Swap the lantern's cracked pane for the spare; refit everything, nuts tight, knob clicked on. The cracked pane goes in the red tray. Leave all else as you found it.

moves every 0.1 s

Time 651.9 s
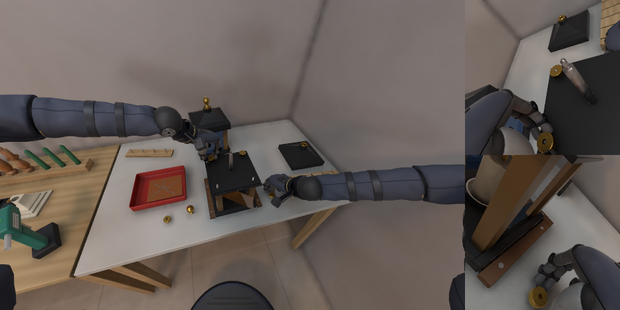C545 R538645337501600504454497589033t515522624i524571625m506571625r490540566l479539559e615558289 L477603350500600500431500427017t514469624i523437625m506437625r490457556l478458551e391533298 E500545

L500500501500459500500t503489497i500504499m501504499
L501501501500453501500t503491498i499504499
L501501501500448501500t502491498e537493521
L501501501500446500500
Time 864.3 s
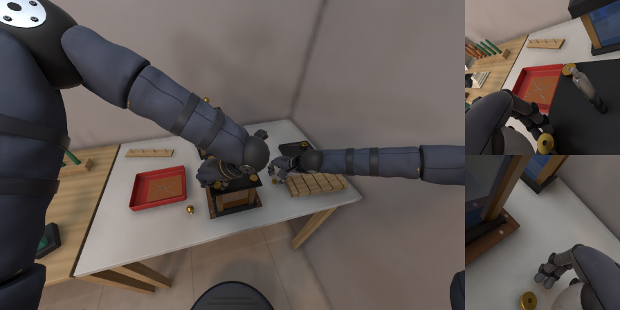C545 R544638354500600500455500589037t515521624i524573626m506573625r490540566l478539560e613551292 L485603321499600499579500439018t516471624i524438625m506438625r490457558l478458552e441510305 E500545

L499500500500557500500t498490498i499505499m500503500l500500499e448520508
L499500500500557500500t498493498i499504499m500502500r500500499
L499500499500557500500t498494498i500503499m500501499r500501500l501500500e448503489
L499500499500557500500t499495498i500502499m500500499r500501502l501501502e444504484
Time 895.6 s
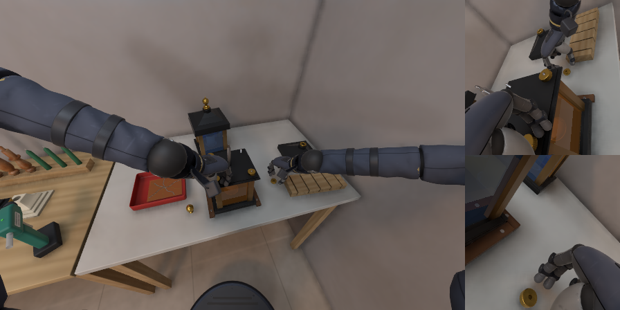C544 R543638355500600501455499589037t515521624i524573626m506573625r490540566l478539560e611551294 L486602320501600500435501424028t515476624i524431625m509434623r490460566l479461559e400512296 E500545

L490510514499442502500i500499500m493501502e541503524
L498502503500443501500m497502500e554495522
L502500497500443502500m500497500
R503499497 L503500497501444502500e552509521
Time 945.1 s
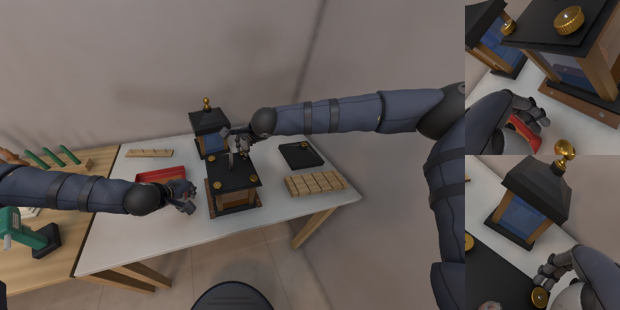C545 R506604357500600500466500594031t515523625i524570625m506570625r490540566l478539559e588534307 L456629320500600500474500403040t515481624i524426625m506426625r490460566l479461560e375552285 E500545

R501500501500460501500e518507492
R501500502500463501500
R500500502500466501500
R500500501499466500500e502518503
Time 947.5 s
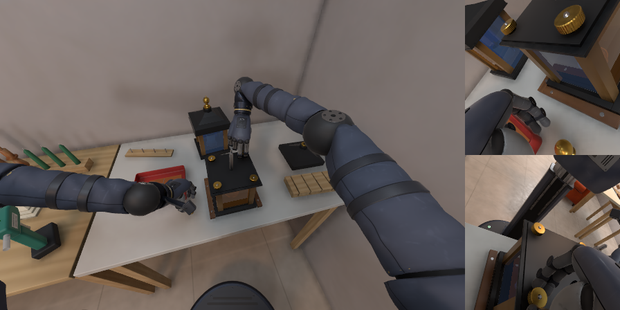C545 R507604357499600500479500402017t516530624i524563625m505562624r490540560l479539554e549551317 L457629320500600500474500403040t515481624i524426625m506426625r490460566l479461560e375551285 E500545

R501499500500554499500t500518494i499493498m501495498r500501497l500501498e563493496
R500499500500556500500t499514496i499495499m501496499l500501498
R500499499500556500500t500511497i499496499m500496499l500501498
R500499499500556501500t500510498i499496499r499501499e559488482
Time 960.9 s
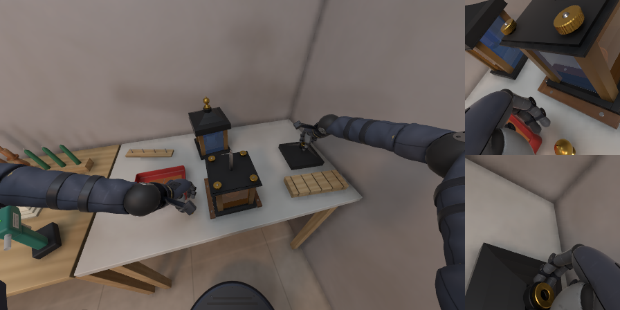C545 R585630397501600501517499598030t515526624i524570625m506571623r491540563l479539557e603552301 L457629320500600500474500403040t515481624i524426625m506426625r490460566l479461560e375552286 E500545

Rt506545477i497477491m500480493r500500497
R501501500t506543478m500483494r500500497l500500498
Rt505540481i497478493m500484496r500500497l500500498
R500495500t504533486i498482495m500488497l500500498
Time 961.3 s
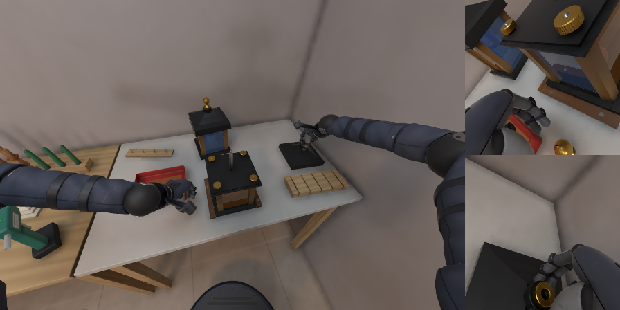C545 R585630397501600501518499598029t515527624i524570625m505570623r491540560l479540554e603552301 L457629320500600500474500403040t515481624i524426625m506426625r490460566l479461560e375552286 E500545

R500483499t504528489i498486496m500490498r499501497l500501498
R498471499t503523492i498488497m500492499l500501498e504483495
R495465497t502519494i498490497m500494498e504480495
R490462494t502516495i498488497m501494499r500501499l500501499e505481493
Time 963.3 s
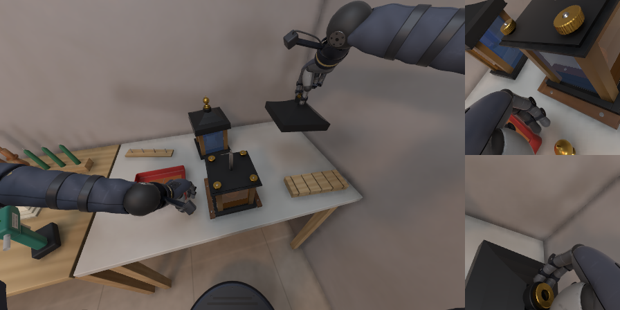C545 R554559376500600501516499599031t515525625i524571626m506571625r490543556l478542551e602516289 L456629320500600500474500403040t515481624i524426625m506426625r490460566l479461560e375551285 E500545

R465492477t502517495i499488497m500494498e490488500
R463496476499499500500t502521494i498487497m500493498e489488501
R462498476t503528491i498484496m500490497e487488502
R462500475t503529490i498483495m500489496e485489503
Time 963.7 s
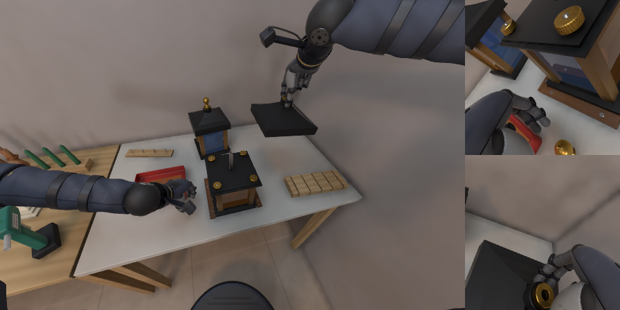C545 R537557365500600501515499599030t515525624i524570626m506570625r490543556l478542551e597511289 L456629320500600500474500403040t515481624i524426625m506426625r490460566l479461560e375551285 E500545

R462501475500499500500t503528490r499500499e484490503
R462501475t502526491i498484495m500490497e482489504
R462503475t502525492e480489505
R462505475t502523492i497485495m500491497e478490505
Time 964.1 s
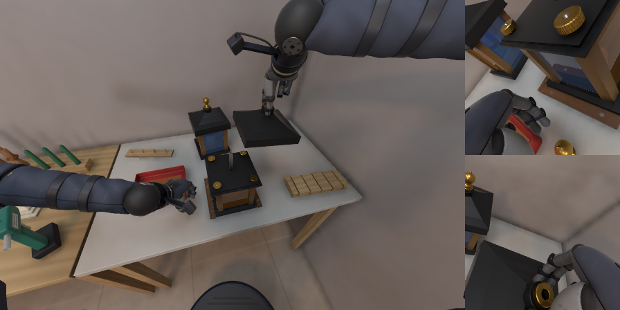C545 R520558354500600501514499599029t515526624i525570625m506570625r489543556l478542551e589506291 L456629320500600500474500403040t515481624i524426625m506426625r490460566l479461560e375551285 E500545

R462506476499499501500t502522493i497486496m500492497e476491505
R463507476t502520494i497487497m500493498
R463507476500499500500t502521494
R466510477t502522493i498486496m501492498
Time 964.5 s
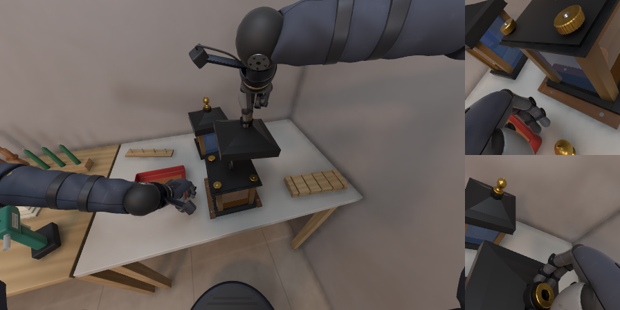C545 R504561344500600500513500599030t515525624i523570626m506570625r489543556l478542551e578502294 L456629320500600500474500403040t515481624i524426625m506426625r490460566l479461560e375551285 E500545

R471513481500499500500
R481518487
R492524494e490503506
R499528499t503523493i498485496m500491497
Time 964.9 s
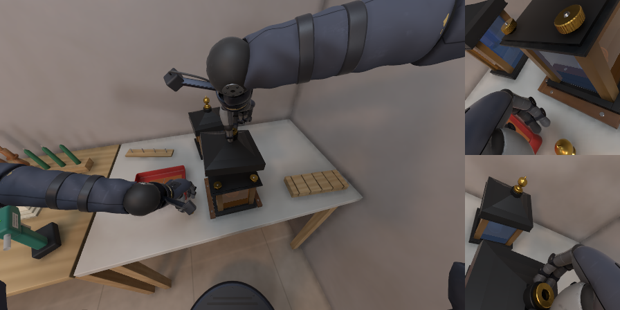C545 R496569339500600500512500599030t515525624i524570625m506570625r489543556l478542551e571503297 L457629320500600500474500403040t515481624i524426625m506426625r490460566l479461560e375551285 E500545

R501528500
R500521500
R500511499
hold
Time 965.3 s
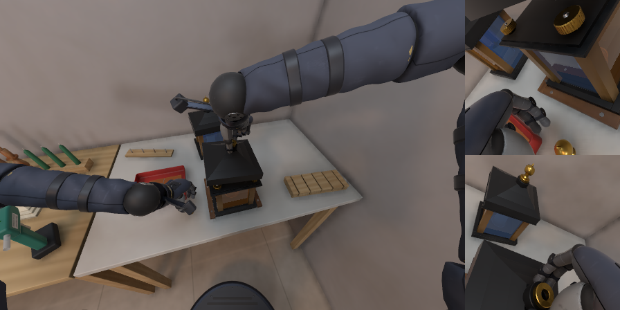C545 R496578338500600500512500599030t515525624i524570625m506570625r489543556l478542551e569506299 L457629320500600500474500403040t515481624i524426625m506426625r490460566l479461560e375551285 E500545

hold
R501498500
R500500500501500498500
R499503500503499493500
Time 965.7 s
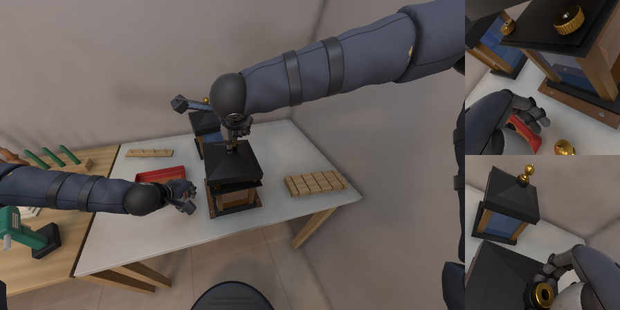C545 R496579339501600501512499599030t515525624i524570625m506570625r489543556l478542551e569506299 L456629320500600500474500403040t515481624i524426625m506426625r490460566l479461560e375551285 E500545

R498507499503498492500
R499509499
R500511499
R501511500
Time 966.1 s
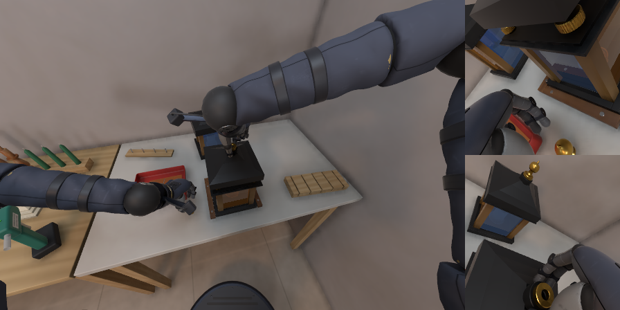C545 R496582339508600504510496599030t515525624i524570625m506570625r489543556l478542551e565506301 L457629320500600500474500403040t515481624i524426625m506426625r490460566l479461560e375551285 E500545

R501511500e496502502
R500512499
R500508499
hold
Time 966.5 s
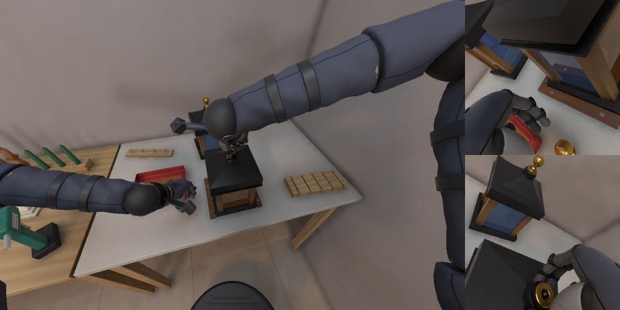C545 R496587339508600503510496599030t516525624i524570625m506570625r489543556l478542551e563507302 L457629320500600500474500403040t515481624i524426625m506426625r490460566l479461560e375551285 E500545

hold
hold
R500499499
R500500499500501500500
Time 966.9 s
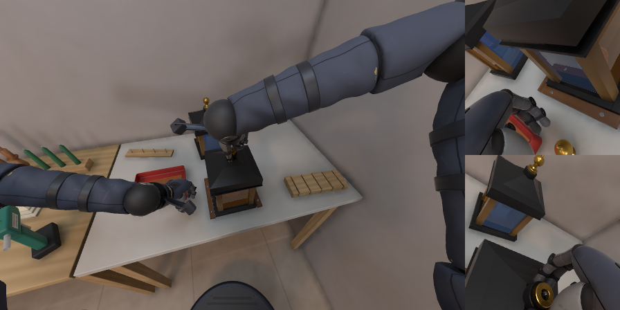C545 R496587339508600503510496599030t516525624i524570625m506570625r489543556l478542551e563508302 L457629320500600500474500403040t515481624i524426625m506426625r490460566l479461560e375551285 E500545

R500502499500502500500
R500503500500503500500
R500503500
R500501500501499500500
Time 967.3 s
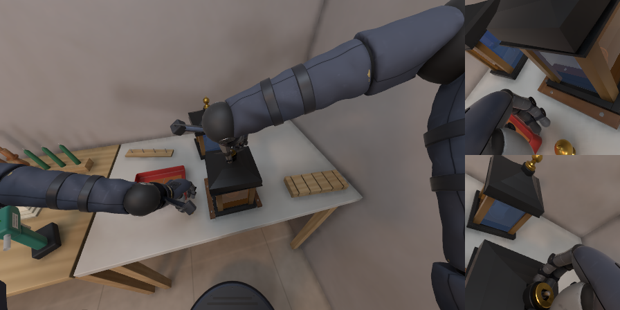C545 R495589339508600503513496599030t516525624i524570625m506570625r489543556l478542551e562508303 L457629320500600500474500403040t515481624i524426625m506426625r490460566l479461560e375551285 E500545

R500501499500496500500
R500501499500495500500
R500501500500494500500
R500501500500493500500t500524492i498484495
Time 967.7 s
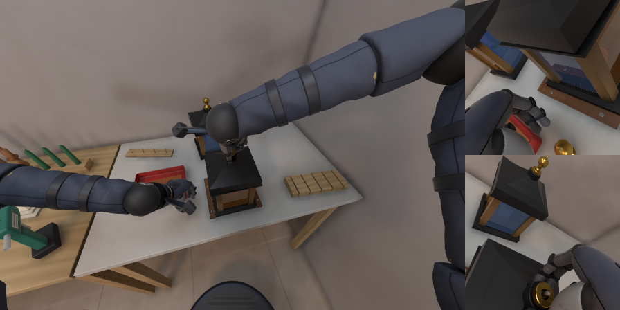C545 R495589339508600504505495600030t517525624i524570625m506570625r489543556l478542551e564509303 L456629320500600500474500403040t515481624i524426625m506426625r490460566l479461560e375551285 E500545

R500501499500493500500
R500501499500493500500t499526492i498483495m500491497
R500500500500492500500t499527491m500490497
R500499499500496500500i497482495
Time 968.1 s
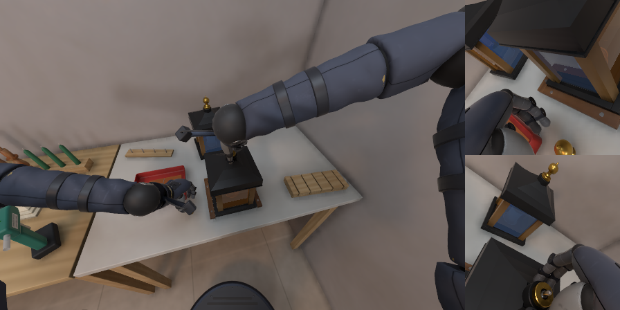C545 R496589339508600505495496600029t518526624i524570625m506569625r489543556l478542551e567509302 L456629320500600500474500403040t515481624i524426625m506426625r490460566l479461560e375551285 E500545

R500499499500505500500
R499500500500509500500t497525491i498483495m500491497
R499501500500508500500t497524492e490497500
Rt499523492i498484495m500492497
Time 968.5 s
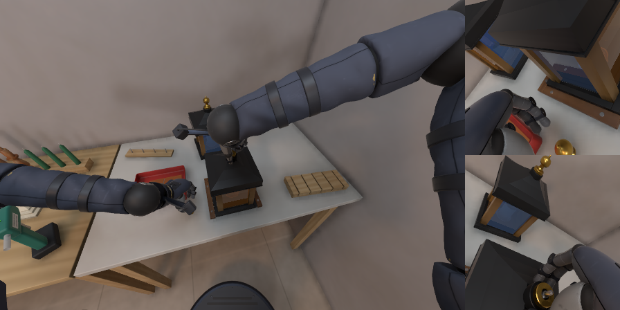C545 R495590339508600504505496600029t515526624i524570625m506570625r489543556l478542551e564509303 L457629320500600500474500403040t515481624i524426625m506426625r490460566l479461560e375551285 E500545

Rt500522493
R501500499500500500500i497485496
Rt500524492i497484495m501491497
Rt501526492m501490497
Rt500513497i499491498m500495499
Rt500499500i501500500m499500500
Rt500498500i500501500m499501500
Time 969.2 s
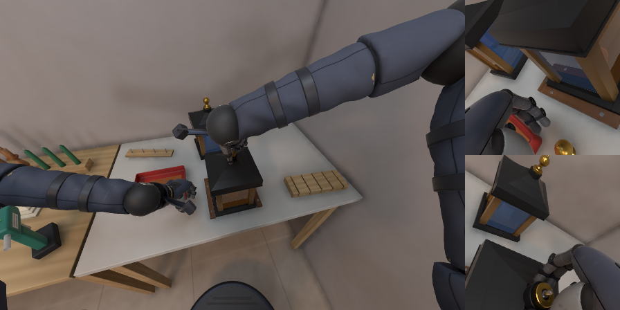C545 R496590339508600504506495600031t515525624i524571625m506571625r489543556l478542551e564509303 L457629320500600500474500403040t515481624i524426625m506426625r490460566l479461560e375551285 E500545

R500501500500501500500t500497500i500502500m500503500
Rt500497500i500503500m500504500
Rt500492500i500507500m501507500r500499502l500499501
Rm501505500r501497503l501497503
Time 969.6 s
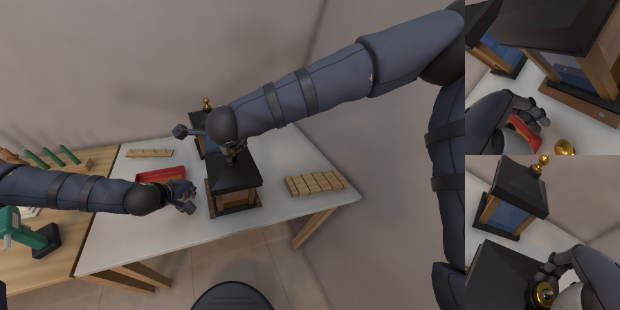C545 R495590339508600504507495600040t515520624i524575625m506576625r489543556l478541551e563509303 L457629320500600500474500403040t515481624i524426625m506426625r490460566l479461560e375551285 E500545

Rt500495500i499503500m501502500r500499505l501498505
Rr500499504l500499503
Rl500500502
Rr500500502l500500502
Rr500500502
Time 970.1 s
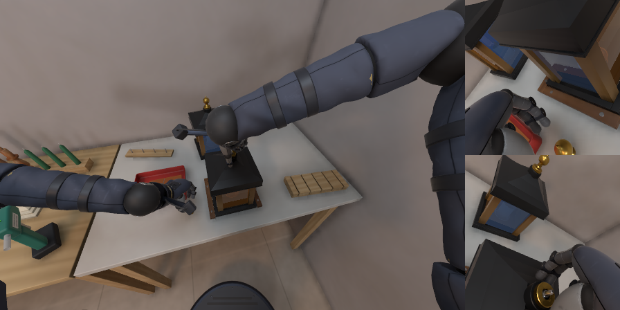C545 R495590339508600504507495600048t515515624i523578625m507578625r490541562l478539556e563509303 L457629320500600500474500403040t515481624i524426625m506426625r490460566l479461560e375551285 E500545

Rr500500502l501500502
Rr500500502l501500502
Rr500500502
R500492499r500500502l500500502 L500507500
R500478499l500500501 L500518500
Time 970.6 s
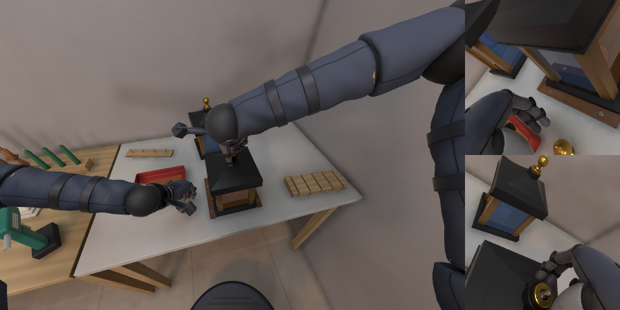C545 R496588339508600504507495600048t515515624i523578625m507578625r490541565l479539559e563508302 L456631320500600500474500403040t515481624i524426625m506426625r490460566l479461560e375552286 E500545

R506471501500499500500t500505500i500498500m500498500 L501526499
R517474502500497500500t501522496i499489499m499490498r500500499l500500498 L501528499
R532482504499495501500t500506500i500497500m500497500r500499500l501500500e539496485 L501521499t500495500i500508500m500505500
R545489506499494502500t502522494i499487497m500488497r500500498l501500499e552502482 L501510499i500510500
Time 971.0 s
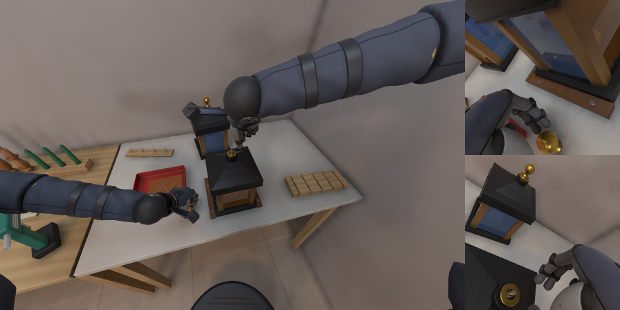C545 R505578340507600504502496600029t516528623i523572625m506572624r490540565l479539559e574505297 L457641320500600500474500403034t515478624i524430625m506429625r490460566l479461560e377559287 E500545

R553494506499493502500t499490501i501503500m500503501r500500501l500500501e560509480 Lt500495500i500505500m500505500
R555496506499492502500l500500501e560515477 Lt500496500i500504500m500505500
R554498507499492502500t499485503e557519473 Lt500496500m500505500
R553501508499493501500e553523471 Lt500496500
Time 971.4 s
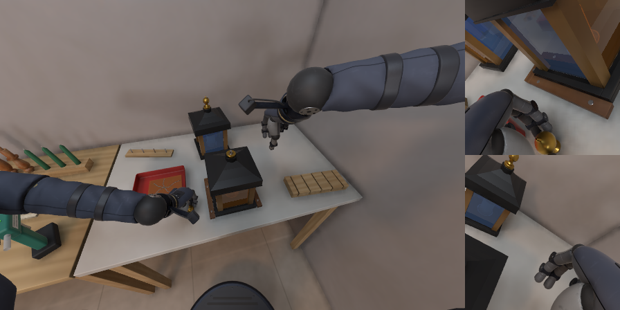C545 R528577343504600503491497600039t515520624i524574625m506574625r490541566l479539560e599511288 L457641320500600500474500403024t515474625i524435626m506435625r490460566l479461560e377559287 E500545

R553504508499493501500e548526471 Lt501489497i499505498m500504498r500500499l500500499
R552508507499493501500e543528471 Lt502479493i498511497m500509496r500500497l500500497
R551514506499493501500e537530471 Lt502477492i498512496m500510495l501500497
R549519506499493501500e532531472 Li498513496m500511496r500500497
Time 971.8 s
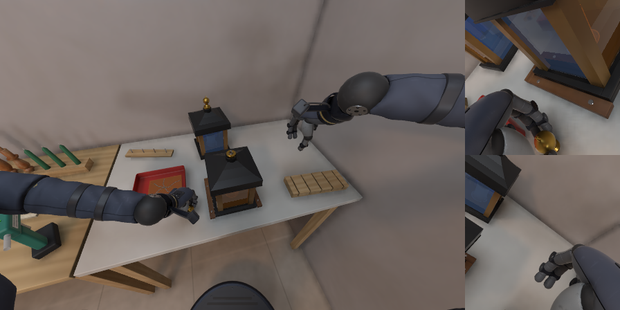C545 R550581346502600502481498598040t515519624i524574625m506574625r490541566l479539560e617522275 L457641320500600500474500403020t516470624i524435625m506435625r490460564l479461557e377559287 E500545

R544520506499494501500e525528476 Lr500500497l501499497
R536517506499495501500e518522481 Lt501480493m500510496
R523513504499496501500e511518489 Lt501482495i499511497r500500497l500500498
R510506501 Lt501484495i499510497m500508497r500500497l500500498
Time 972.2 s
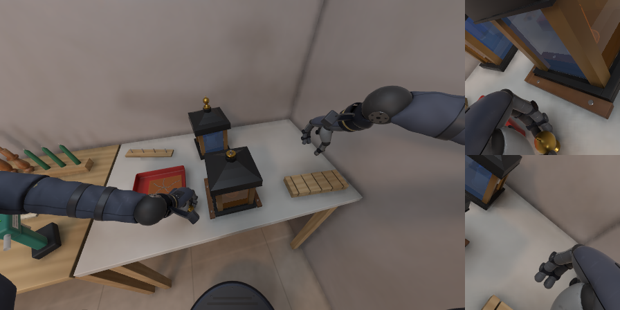C545 R563588348500600500474500597040t515519624i524574625m506574625r490541566l479539560e626533267 L457641320500600500474500403020t515471624i524436625m506436625r490460560l479460554e377559287 E500545

Lt501486496i499509498l500500498
Lt501488497i498507498m500505498r500499497l500499498
R500499500 Lt500490498i499506499m500504499l500499498
Lt500492498i499505499
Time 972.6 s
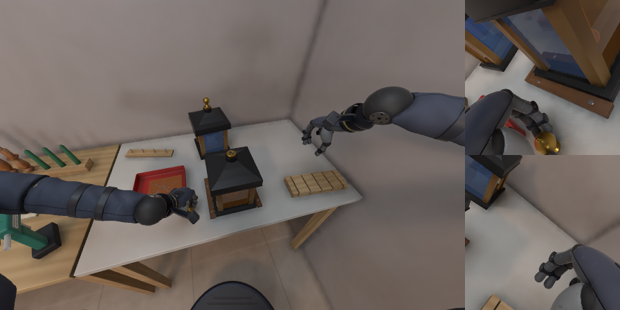C545 R563588348500600500474500597040t515519624i524574625m506574625r490541566l479539560e626534267 L457641320500600500474500403021t515472624i524436625m506436625r490459557l479459552e377559287 E500545

Lt501493498i499504499m500503499r500499499l500499499
Lt501494499m500503499r500498499
Lt501496499i499503499m500502499r499499500l500500501
R499499500 Lt501494499m500503499r499499501
